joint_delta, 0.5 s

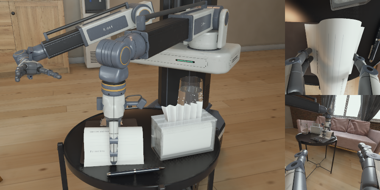R joints 39 73 149 83 -99 -29, 588 -292 614, 46 89 -7, 88 -44 18, 126, tips 0 -75 146, 12 74 147, -12 74 147. L joints -1 88 276 2 -88 -145, 749 152 535, 1 -4 -100, 82 57 -1, 103, tips 0 60 149, 12 -61 149, -12 -59 149. Torso joints 291. Camera 1292 540 925, -82 -45 -36, -48 88 0

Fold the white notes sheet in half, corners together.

L501506500499494499484t500491498i500509499m500508499
